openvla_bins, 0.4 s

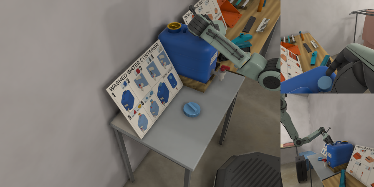R 337 -296 1141, -4 9 100, 98 -21 6, 28, tips 19 24 148, 19 88 150, 8 53 82, -13 49 74. Camera 935, -10 -69 -71

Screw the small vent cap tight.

128 128 129 115 97 94 61 128 128 128 128 128 128 128 127 132 128 129 130
